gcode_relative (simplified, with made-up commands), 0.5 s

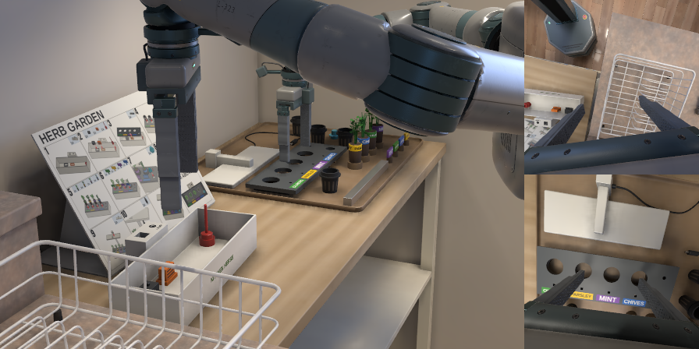R 508 -589 63, 0 0 -100, -35 -94 0, 126. L 624 398 332, 0 0 -100, 0 100 0, 128. Base. Camera 440 1409 697, 7 -94 -33, -100 -7 -2

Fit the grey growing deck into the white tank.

T1 G91 G1 X1.6 Y0.0 Z-35.1 A0.5 B0.1 C-0.5 S126.4
T2 G91 G1 X-0.2 Y0.3 Z0.0
